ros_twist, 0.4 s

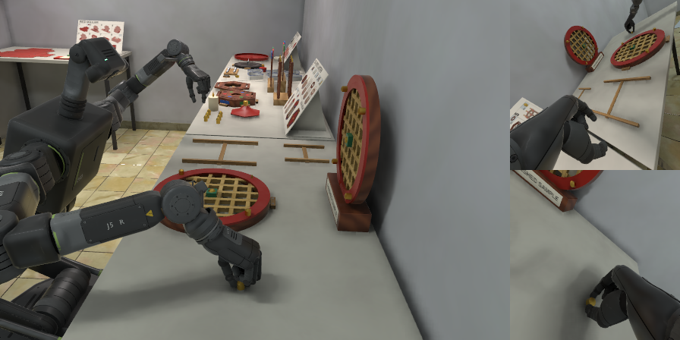R 638 -409 17, 5 0 -100, 100 0 5, 5, tips 15 31 124, 16 57 125, 7 44 73, -10 40 65, -21 39 58. L 402 473 154, 13 -11 -99, -75 64 -17, 27, tips 15 -18 124, 15 -76 125, 6 -44 74, -10 -40 66, -22 -39 60. Base. Camera 668 -1014 547, -2 91 -42, 100 4 4

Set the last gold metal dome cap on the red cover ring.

right_twist: {linear: {x: -0.001, y: 0.000, z: 0.020}, angular: {x: 0.00, y: 0.00, z: 0.00}}
right_gripper: {position: 0.000}
right_thumb: {thumb_x: 0.000, thumb_y: 0.004, thumb_z: -0.001}
right_index: {index_x: 0.000, index_y: 0.000, index_z: 0.000}
right_middle: {middle_x: 0.000, middle_y: 0.000, middle_z: -0.006}
right_ring: {ring_x: 0.000, ring_y: 0.000, ring_z: -0.006}
right_little: {little_x: 0.002, little_y: 0.003, little_z: -0.003}
left_twist: {linear: {x: 0.000, y: 0.000, z: 0.000}, angular: {x: 0.00, y: 0.00, z: 0.00}}
left_gripper: {position: 0.027}
left_thumb: {thumb_x: 0.000, thumb_y: 0.000, thumb_z: 0.000}
left_index: {index_x: 0.000, index_y: 0.000, index_z: 0.000}
left_middle: {middle_x: 0.000, middle_y: 0.000, middle_z: 0.000}
left_ring: {ring_x: 0.000, ring_y: 0.000, ring_z: 0.000}
left_little: {little_x: 0.000, little_y: 0.000, little_z: 0.000}
cmd_vel: {linear: {x: 0.000, y: 0.000}, angular: {z: 0.000}}
